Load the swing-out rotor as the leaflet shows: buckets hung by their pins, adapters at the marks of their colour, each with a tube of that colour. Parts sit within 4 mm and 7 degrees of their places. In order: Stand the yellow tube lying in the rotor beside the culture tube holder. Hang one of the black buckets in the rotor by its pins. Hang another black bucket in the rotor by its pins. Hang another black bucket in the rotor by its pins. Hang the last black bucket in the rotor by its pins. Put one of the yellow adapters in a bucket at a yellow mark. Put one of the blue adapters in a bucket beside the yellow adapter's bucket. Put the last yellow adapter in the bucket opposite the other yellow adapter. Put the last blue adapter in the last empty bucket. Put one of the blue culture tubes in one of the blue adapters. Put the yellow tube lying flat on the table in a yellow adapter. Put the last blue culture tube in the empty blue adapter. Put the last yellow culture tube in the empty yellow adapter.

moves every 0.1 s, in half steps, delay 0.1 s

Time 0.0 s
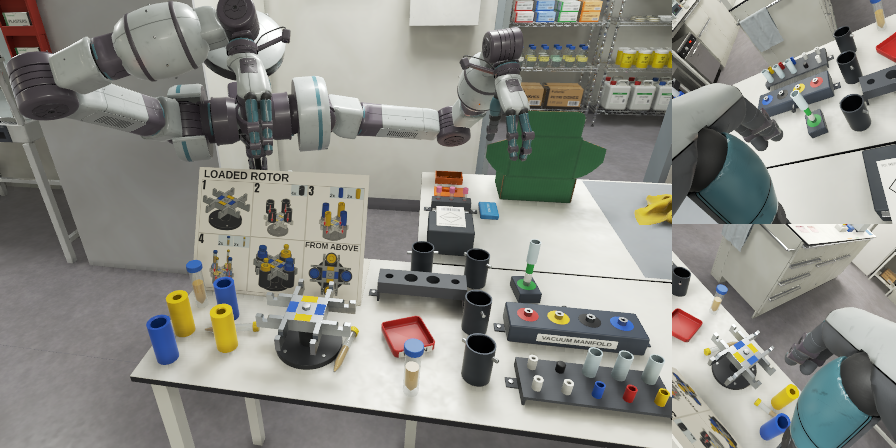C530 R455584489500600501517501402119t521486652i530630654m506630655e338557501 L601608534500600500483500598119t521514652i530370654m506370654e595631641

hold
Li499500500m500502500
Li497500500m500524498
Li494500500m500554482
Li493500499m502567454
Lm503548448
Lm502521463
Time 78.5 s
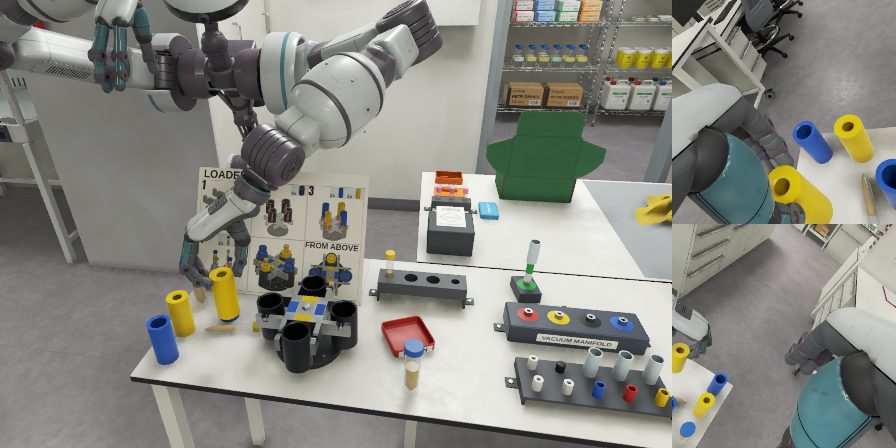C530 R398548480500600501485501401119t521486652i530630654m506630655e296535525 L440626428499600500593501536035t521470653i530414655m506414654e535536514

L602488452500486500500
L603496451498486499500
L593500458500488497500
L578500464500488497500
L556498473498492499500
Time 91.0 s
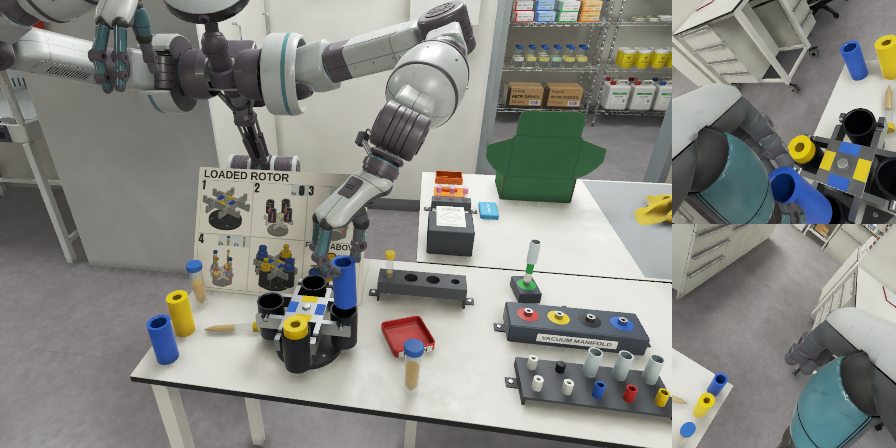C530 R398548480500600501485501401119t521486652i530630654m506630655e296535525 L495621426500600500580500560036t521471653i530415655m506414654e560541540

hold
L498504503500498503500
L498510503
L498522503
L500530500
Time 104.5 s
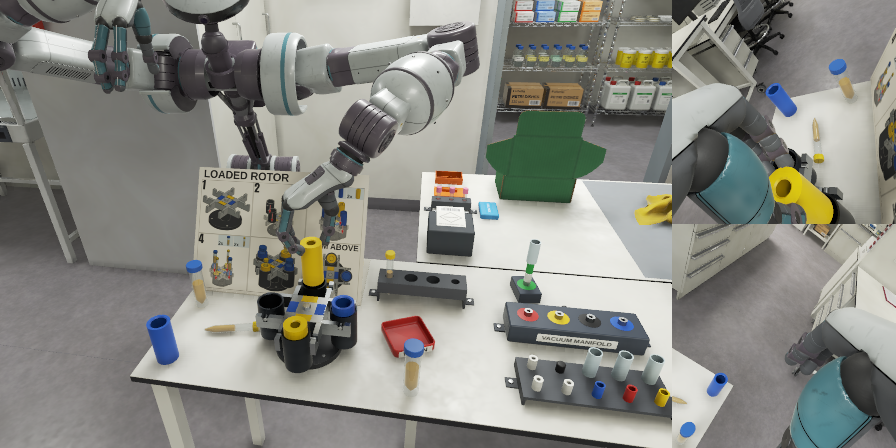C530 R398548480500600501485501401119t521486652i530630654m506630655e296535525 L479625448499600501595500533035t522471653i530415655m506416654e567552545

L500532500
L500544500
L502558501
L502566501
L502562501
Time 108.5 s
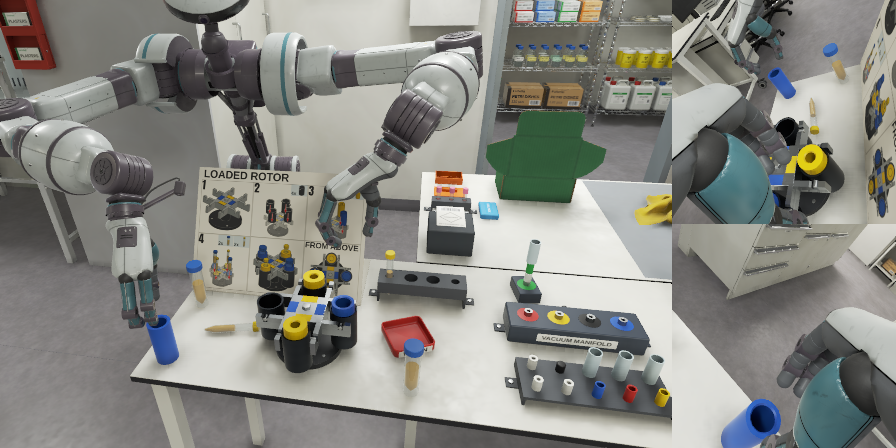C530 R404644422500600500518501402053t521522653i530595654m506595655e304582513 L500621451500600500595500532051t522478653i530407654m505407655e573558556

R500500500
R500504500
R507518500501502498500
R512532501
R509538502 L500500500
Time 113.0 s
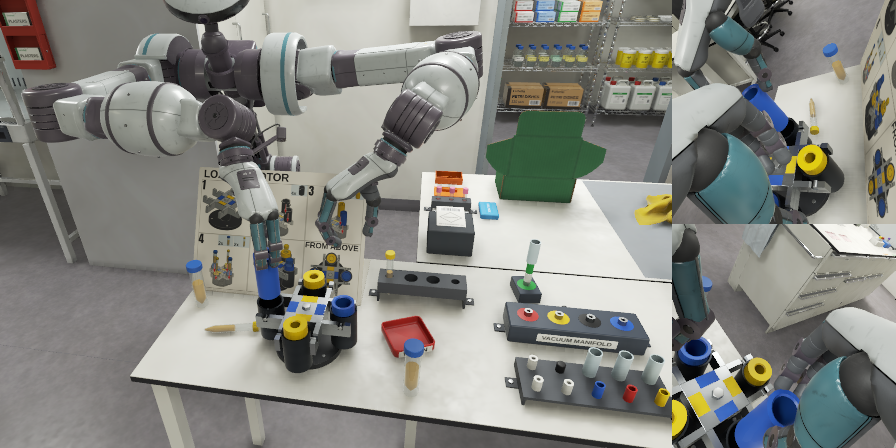C530 R460622433500600500533500406036t521530653i530587655m506586654e343570500 L500621451500600500595500532051t522478653i530407654m505407655e573558556

hold
hold
hold
hold
hold
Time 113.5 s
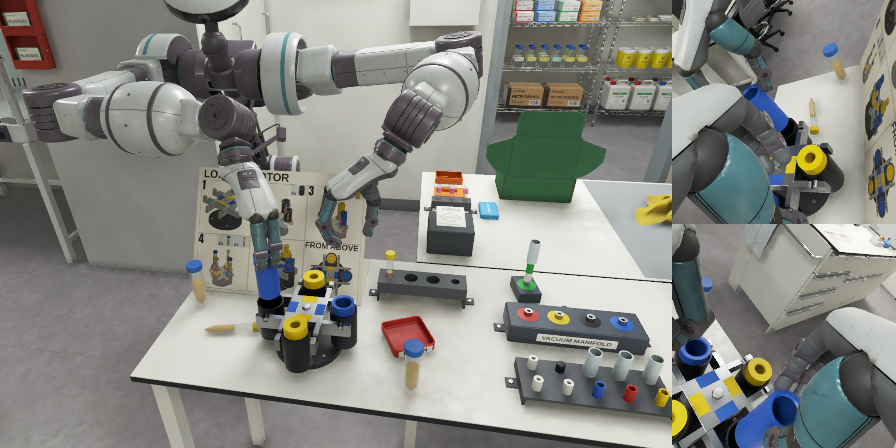C530 R460622433500600500533500406036t521530653i530587655m506586654e342570500 L500621451500600500595500532051t522478653i530407654m505407655e573558556

hold
hold
R499512502498500499500
R499524502
R497530500497500500500
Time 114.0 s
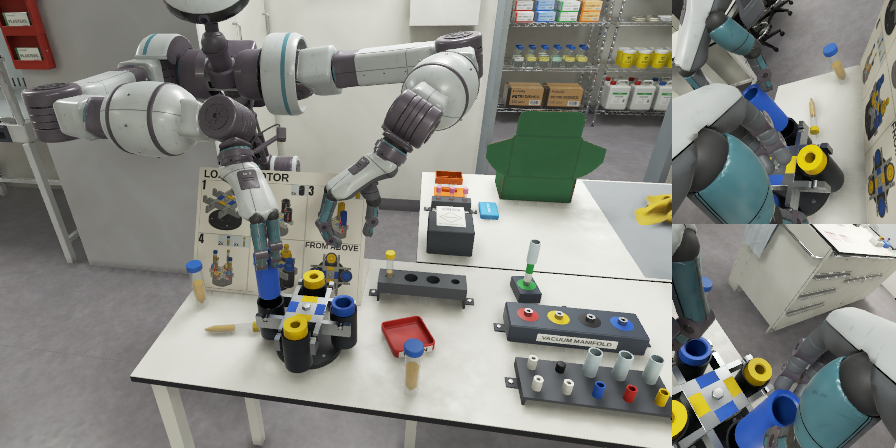C530 R460622433501600500533500406036t521530653i530587655m506586654e342571500 L500621451500600500595500532051t522478653i530407654m505407655e573558556

R498526499
R500528500
R500534500
R500546497
R500558497
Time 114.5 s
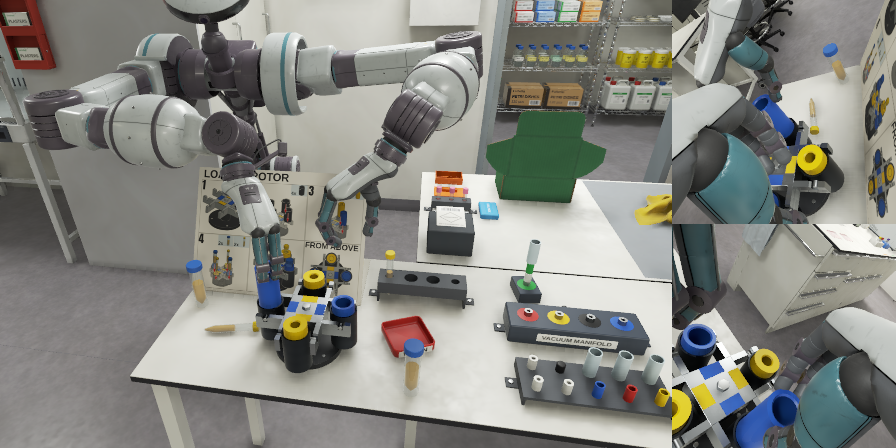C530 R460631433501600499533498406036t521530653i531587655m506586654e342576500 L500621451500600500595500532051t522478653i530407654m505407655e573558556

R498564499
R500560500
R500546500t503521495i499486496
R500530500
R500514500
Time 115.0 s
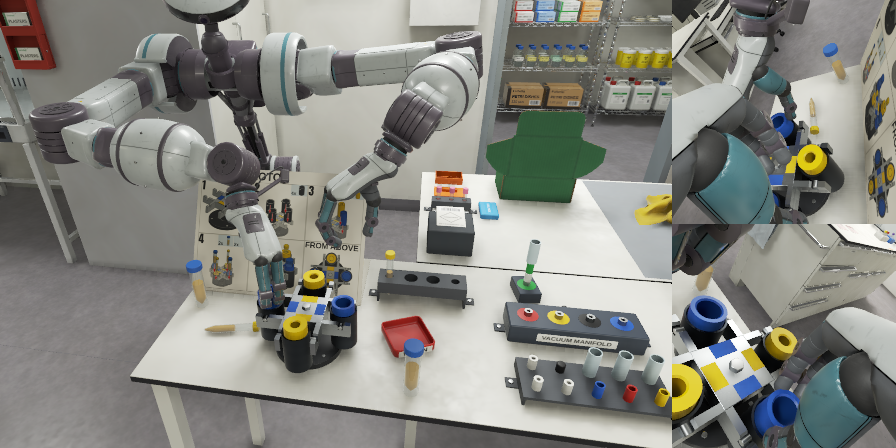C530 R459646432501600499533499406036t521530653i530586655m506586654e342583500 L500621451500600500595500532051t522478653i530407654m505407655e573558556

hold
hold
hold
Rt502511498i499493499m500496499
Rt501500500i500499500m500499500
Rt500499500i500501500m500501500
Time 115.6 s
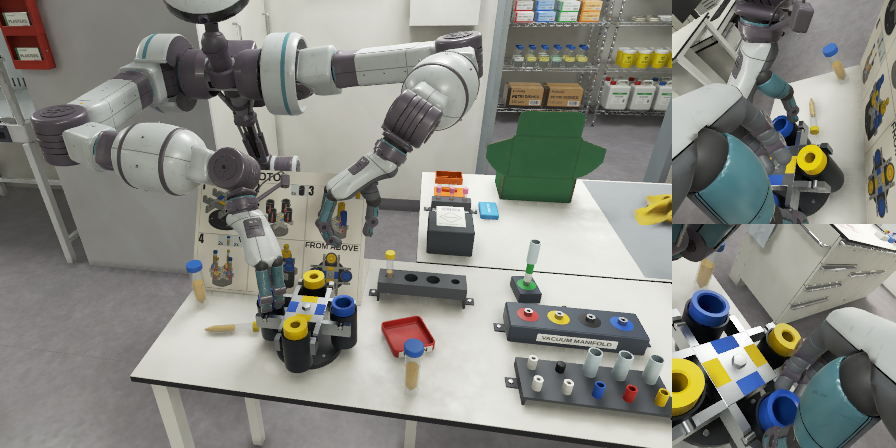C530 R459646433501600499533498406036t521530653i530587655m505586654e342583500 L500621451500600500595500532051t522478653i530407654m505407655e573558556

hold
Rt499500500i500501500m500501500
Rt500499500i500501500m500502500
Rt500496500i500504500m500505500
Rt500496500i500504500
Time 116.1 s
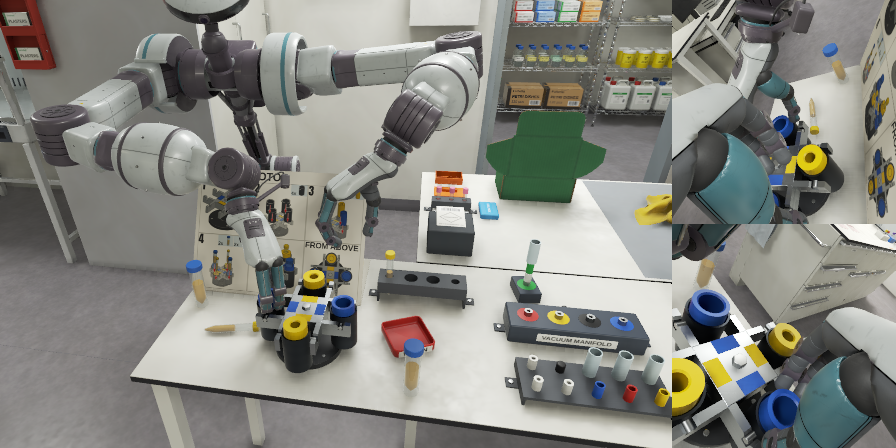C530 R459647433501600499533498406041t521527653i530589655m505588655e342583500 L500621451500600500595500532051t522478653i530407654m505407655e573558556

hold
Rt500499500i499500500
R500486500t500501500i500498500m500498500
R500462500
R490436507
R474426518t500501500
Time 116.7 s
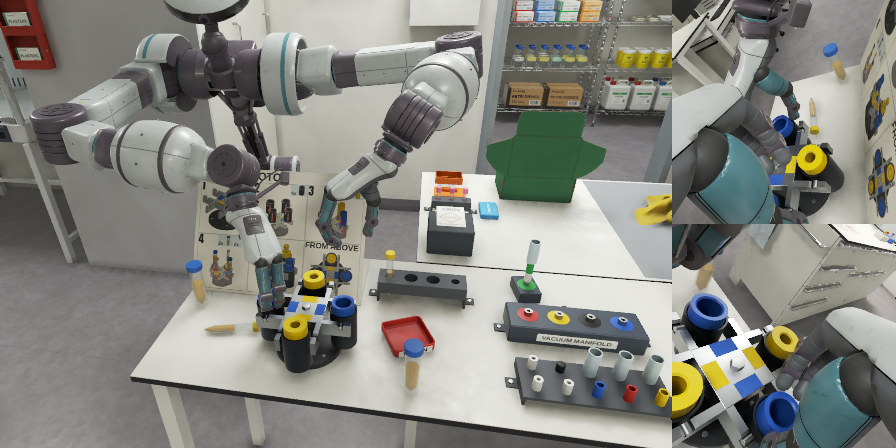C530 R459643432501600499533498406046t521525653i530591655m505591655e342582500 L500621451500600500595500532051t522478653i530407654m505407655e573558556

R449438531502498501500
R430466545
R413492552503498500500
R410502555503498500500
R409502556
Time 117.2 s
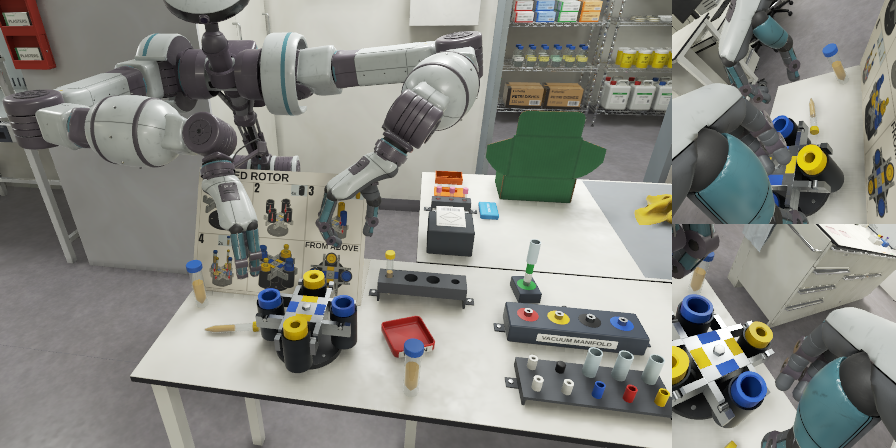C530 R446631441501600499534498406045t521525653i530590655m505590655e326575504 L500621451500600500595500532051t522478653i530407654m505407655e573558556

R411500558502498501500
R412500556503498502500
R412502556503496502500
R418512551
R430528542
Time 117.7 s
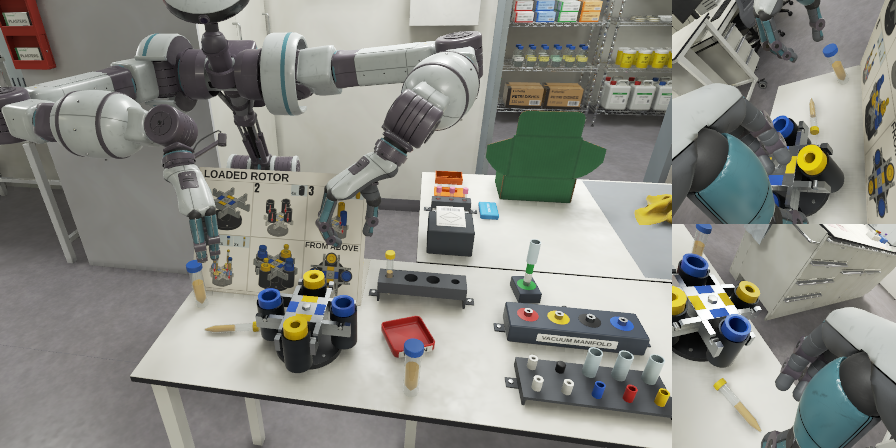C530 R423631456500600499536499407044t521525653i530590655m505590655e302575514 L500621451500600500595500533051t522478653i530407654m505407655e573558556

R450538530
R471536518
R487526510503498500500
hold
R498504499
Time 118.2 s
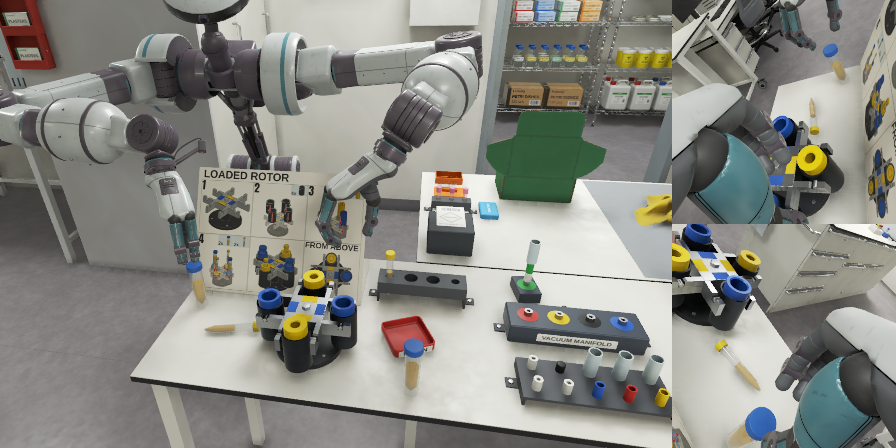C530 R412638463500600500537500407044t521525653i530590655m505590655e290579521 L500621451500600500595500533051t522478653i530407654m505407655e573558556

hold
hold
hold
R506514505499500502500
R510528510497500500500
R508538509497500500500
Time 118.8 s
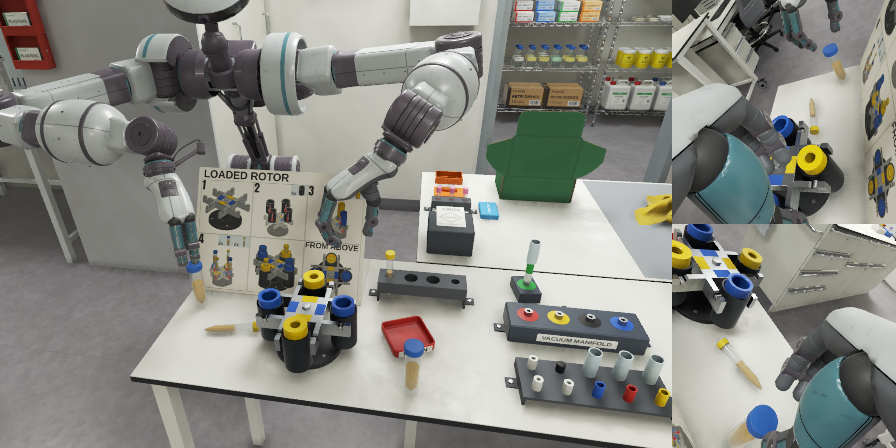C530 R412639463500600500538500407044t521525653i530590655m505590655e290580521 L500621451500600500595500532051t522478653i530407654m505407655e573558556

R503536502e504514498
R500528500
R500516500
R500508500
hold
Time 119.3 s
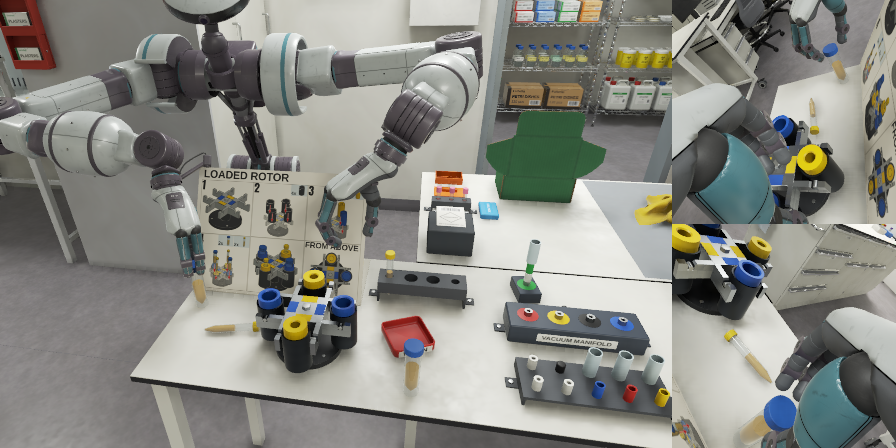C530 R413647464500600499538499407044t521525653i530590655m505590655e291583521 L500621451500600500595500532051t522478653i530407654m505407655e573558556

hold
Rt500502500i500498500m500498500
Rt500505500i500495500m500495500
Rt500508500i500491500m500491500
Rt500511500i500490500m500490500
Rt500508500m500497500
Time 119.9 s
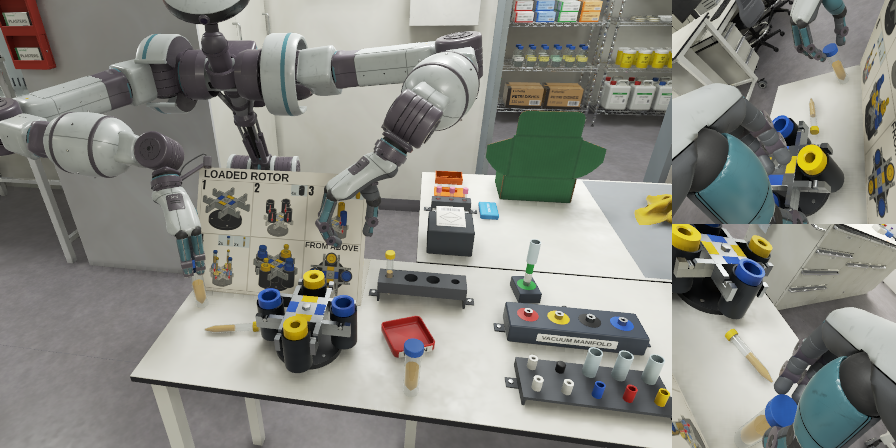C530 R413647464500600499538499407032t521531653i530584655m505583655e291584521 L500621451500600500595500532051t522478653i530407654m505407655e573558556

Rt500504499i500497499m500499499
Rt501509497i499494498m501498499
Rt502515495i499490496m501496498
hold
Rt502515496i500489497m500494498
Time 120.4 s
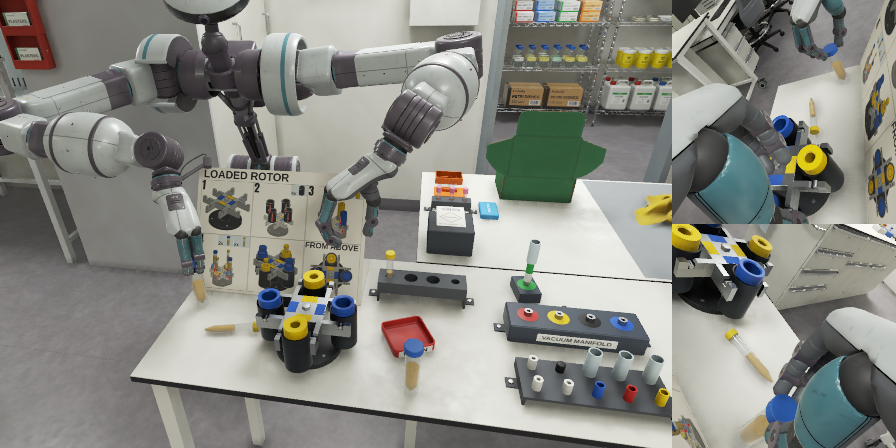C530 R413648464500600499538499407025t521535653i530581654m506580654e291584521 L500621451500600500595500532051t522478653i530407654m505407655e573558556

hold
Rm500495499
hold
R500496500
R502474501
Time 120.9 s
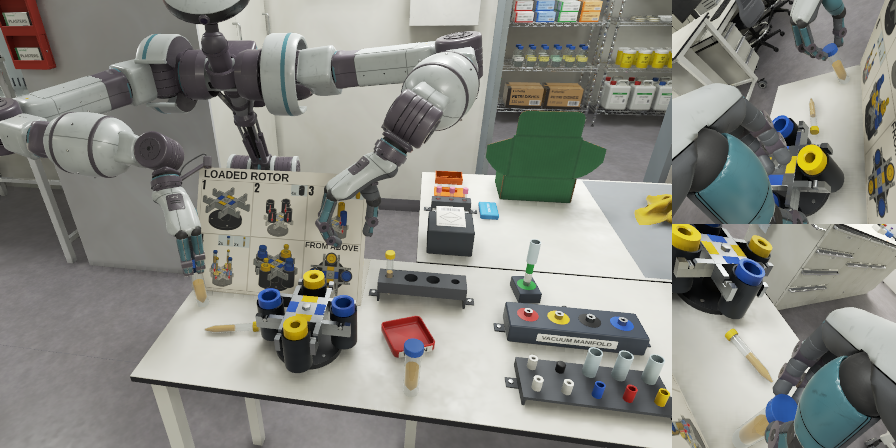C530 R413648464500600499538499407025t521535653i530581654m506580654e291584521 L500621451500600500595500532051t522478653i530407654m505407655e573558556

R503448500
R508420496
R512406494502502501500
R520398487
R526402482500502500500
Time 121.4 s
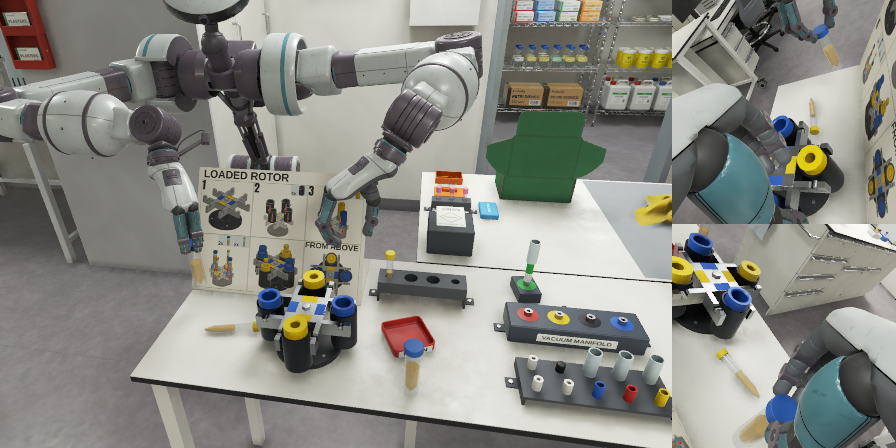C530 R415628463500600499537499407025t521535653i530581654m506580654e293573519 L500621451500600500595500532051t522478653i530407654m505407655e573558556

R543414470500502500500
R559432459e567454465
R574458449500504500500
R583482445500504500500
R588496441
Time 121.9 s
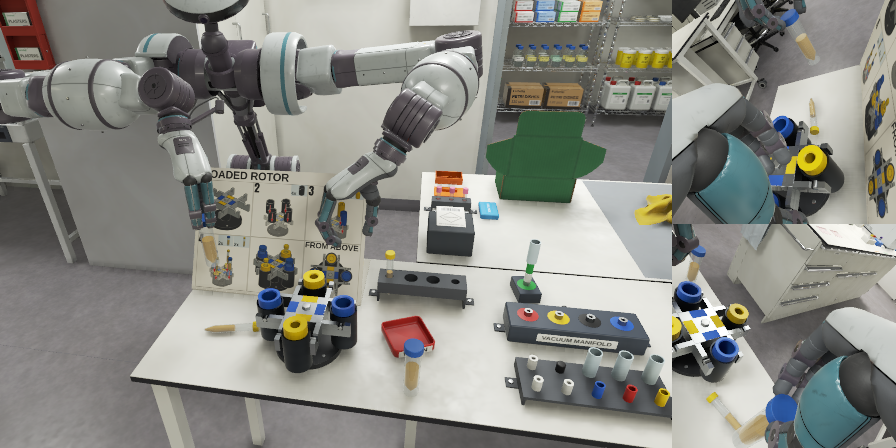C530 R429613454500600500535500406025t521535653i530581654m506580654e306564512 L500621451500600500595500532051t522478653i530407654m505407655e573558556

R587500438500502500500
R586502440
R584502443497502500500
R574502449
R563502457498502499500
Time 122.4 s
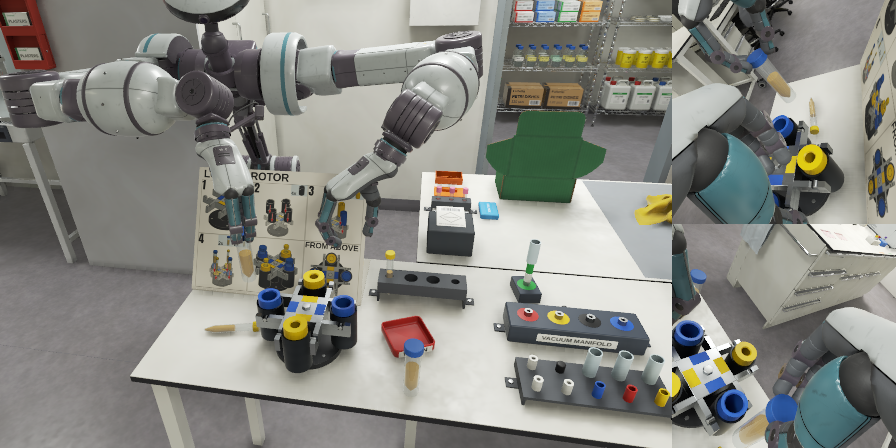C530 R450613438499600501533501406025t521535653i530581654m506580654e331563503 L500621451500600500595500532051t522478653i530407654m505407655e573558556

R544502468498502499500
R531500479
R514500488
R505500496
hold
